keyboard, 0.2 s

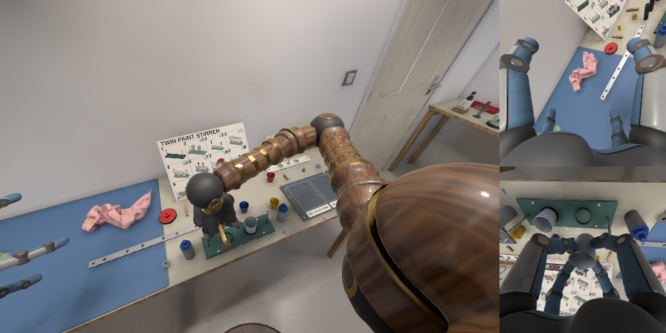R -107 602 370, -3 95 32, -93 -14 34, 46, tips 0 -32 179, 33 0 179, 0 34 178, -35 0 178. L -565 465 225, 15 54 83, 99 -12 -10, 195, tips 0 110 179, 110 0 179, 0 -110 179, -110 0 179. Base. Camera 774, 0 68 73, 100 0 0

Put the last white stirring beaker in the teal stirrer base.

R> d9 f37 w4 i1 l2 x15
